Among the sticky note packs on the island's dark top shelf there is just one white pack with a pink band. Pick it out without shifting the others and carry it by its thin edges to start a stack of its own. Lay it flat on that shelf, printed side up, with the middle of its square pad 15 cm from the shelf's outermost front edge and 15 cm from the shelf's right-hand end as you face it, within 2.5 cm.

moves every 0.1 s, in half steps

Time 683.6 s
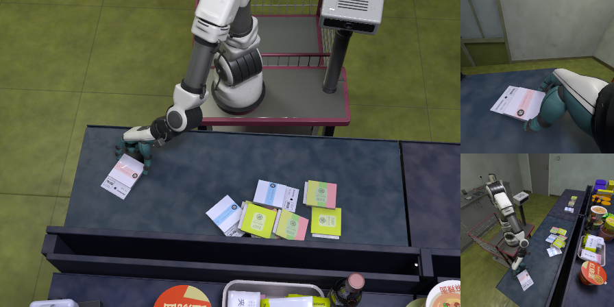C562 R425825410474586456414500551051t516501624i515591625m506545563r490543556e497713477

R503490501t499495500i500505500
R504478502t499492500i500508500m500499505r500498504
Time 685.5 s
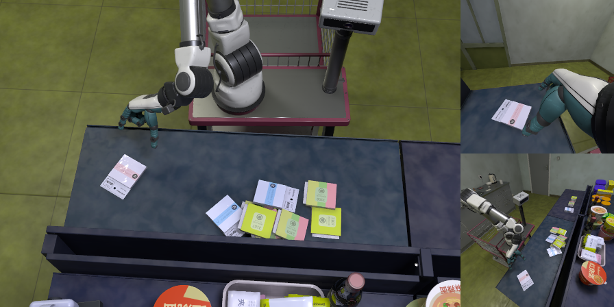C562 R432799418473586457414499551062t515494624i515599625m506544574r490541566e472718515

done
